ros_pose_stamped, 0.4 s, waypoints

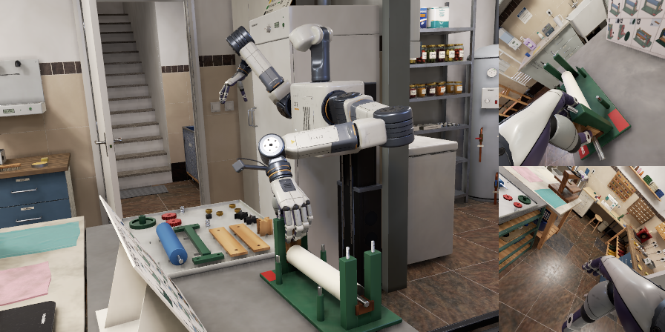R 193 -596 380, 0 0 -100, 100 0 0, 96, tips 15 -12 123, 21 106 124, 4 106 125, -13 107 122, -28 104 102. L 476 549 108, 0 0 -100, -3 -100 0, 23, tips 15 -28 124, 21 -66 125, 4 -66 125, -12 -65 121, -27 -63 109. Base. Camera 914 1488 501, -34 -92 -20, -93 36 -6
right_pose: {position: {x: 0.1927, y: -0.5959, z: 0.3796}, orientation: {x: 0.707, y: 0.707, z: 0.000, w: 0.000}}
right_gripper: {position: 0.0960}
right_thumb: {thumb_x: 0.0149, thumb_y: -0.0120, thumb_z: 0.1231}
right_index: {index_x: 0.0211, index_y: 0.1056, index_z: 0.1242}
right_middle: {middle_x: 0.0039, middle_y: 0.1063, middle_z: 0.1253}
right_ring: {ring_x: -0.0126, ring_y: 0.1067, ring_z: 0.1216}
right_little: {little_x: -0.0281, little_y: 0.1044, little_z: 0.1022}
left_pose: {position: {x: 0.4757, y: 0.5490, z: 0.1083}, orientation: {x: -1.000, y: 0.013, z: -0.001, w: 0.001}}
left_gripper: {position: 0.0234}
left_thumb: {thumb_x: 0.0155, thumb_y: -0.0278, thumb_z: 0.1241}
left_index: {index_x: 0.0213, index_y: -0.0664, index_z: 0.1253}
left_middle: {middle_x: 0.0040, middle_y: -0.0659, middle_z: 0.1247}
left_ring: {ring_x: -0.0117, ring_y: -0.0648, ring_z: 0.1215}
left_little: {little_x: -0.0274, little_y: -0.0634, little_z: 0.1090}
base: {forward: 0.0000, left: 0.0000, turn_left: 0.000}

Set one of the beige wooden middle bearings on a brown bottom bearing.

right_pose: {position: {x: 0.1933, y: -0.5957, z: 0.3794}, orientation: {x: 0.707, y: 0.707, z: 0.000, w: 0.000}}
left_pose: {position: {x: 0.4767, y: 0.5488, z: 0.1045}, orientation: {x: -1.000, y: 0.014, z: -0.001, w: 0.001}}
left_gripper: {position: 0.0251}
left_thumb: {thumb_x: 0.0154, thumb_y: -0.0254, thumb_z: 0.1242}
left_index: {index_x: 0.0210, index_y: -0.0685, index_z: 0.1253}
left_middle: {middle_x: 0.0039, middle_y: -0.0680, middle_z: 0.1248}
left_ring: {ring_x: -0.0118, ring_y: -0.0669, ring_z: 0.1215}
left_little: {little_x: -0.0274, little_y: -0.0659, little_z: 0.1090}
base: {forward: -0.0001, left: 0.0000, turn_left: 0.000}
